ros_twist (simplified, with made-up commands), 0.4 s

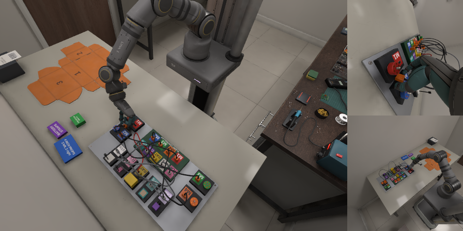R 558 35 33, 40 5 -92, -10 99 1, 17, tips 13 17 105, 13 58 105, 6 37 62. Base. Camera 748 437 696, -45 -36 -82, -67 74 5

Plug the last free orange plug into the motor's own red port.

twist: {linear: {x: 0.004, y: 0.002, z: 0.001}, angular: {x: 0.11, y: 0.01, z: -0.17}}
gripper: {position: 0.015}
thumb: {thumb_x: -0.002, thumb_y: 0.006, thumb_z: -0.001}
index: {index_x: 0.000, index_y: 0.000, index_z: 0.000}
middle: {middle_x: 0.000, middle_y: 0.000, middle_z: 0.000}
cmd_vel: {linear: {x: 0.000, y: 0.000}, angular: {z: 0.000}}
